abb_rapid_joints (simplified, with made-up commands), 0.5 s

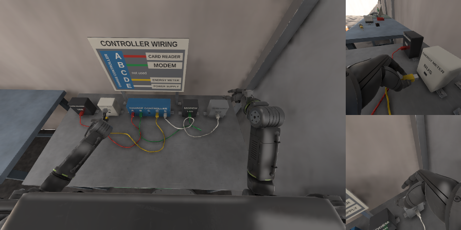R joints 2 12 9 131 19 -69 67, 520 -236 265, 59 61 -53, 72 -69 0, 18, tips 13 18 105, 12 61 105, 5 36 62, -9 34 55, -18 32 50. L joints -1 39 -16 103 -11 -72 133, 501 400 64, 65 -5 -75, -2 -100 5, 5, tips 15 -26 104, 13 -49 105, 6 -38 53, -9 -36 47, -18 -35 42. Torso joints 825. Base. Camera 124 2 664, 57 1 -82, 2 -100 0
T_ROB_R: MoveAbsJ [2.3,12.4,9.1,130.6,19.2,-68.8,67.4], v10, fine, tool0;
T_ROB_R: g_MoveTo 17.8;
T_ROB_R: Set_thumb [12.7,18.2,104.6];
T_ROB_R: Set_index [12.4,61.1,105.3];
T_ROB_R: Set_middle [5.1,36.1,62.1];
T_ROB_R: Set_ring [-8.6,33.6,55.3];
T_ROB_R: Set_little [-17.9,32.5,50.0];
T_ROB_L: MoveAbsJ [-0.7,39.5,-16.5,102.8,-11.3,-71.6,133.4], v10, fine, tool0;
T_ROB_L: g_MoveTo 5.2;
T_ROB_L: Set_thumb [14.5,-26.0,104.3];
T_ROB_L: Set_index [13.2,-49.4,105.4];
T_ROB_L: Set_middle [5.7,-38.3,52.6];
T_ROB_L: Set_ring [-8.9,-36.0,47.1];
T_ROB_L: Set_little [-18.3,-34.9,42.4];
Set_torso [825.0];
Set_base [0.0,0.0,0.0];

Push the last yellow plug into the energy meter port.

T_ROB_R: MoveAbsJ [2.2,12.4,9.2,130.7,19.2,-68.7,67.4], v10, fine, tool0;
T_ROB_R: g_MoveTo 17.6;
T_ROB_R: Set_thumb [12.9,18.3,104.6];
T_ROB_R: Set_index [12.2,60.8,105.2];
T_ROB_R: Set_middle [4.7,36.4,62.0];
T_ROB_R: Set_ring [-8.7,33.5,55.1];
T_ROB_R: Set_little [-17.4,32.5,49.3];
T_ROB_L: MoveAbsJ [7.4,32.7,-18.0,92.2,-15.8,-74.4,135.4], v100, fine, tool0;
T_ROB_L: g_MoveTo 0.0;
T_ROB_L: Set_thumb [15.5,-51.0,93.3];
T_ROB_L: Set_index [18.1,-25.4,93.4];
T_ROB_L: Set_middle [5.7,-38.3,52.5];
T_ROB_L: Set_ring [-9.0,-36.3,47.0];
T_ROB_L: Set_little [-17.9,-34.9,42.4];
Set_base [0.0,0.2,0.0];
